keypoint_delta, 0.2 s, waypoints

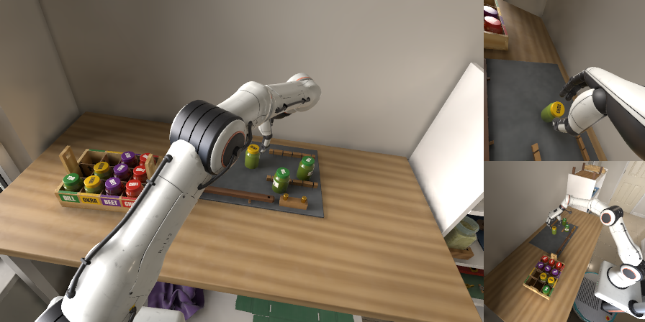R 93 622 792, -1 100 0, -60 0 80, 60, tips 22 26 177, 34 107 178, 9 107 178, -14 57 94, -30 56 85. Base. Camera 743, 5 67 74, 100 -7 0

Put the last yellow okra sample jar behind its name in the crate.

R499500500496500504502500497t500500500i500501499m500499500r500500500l500500500 B500500500
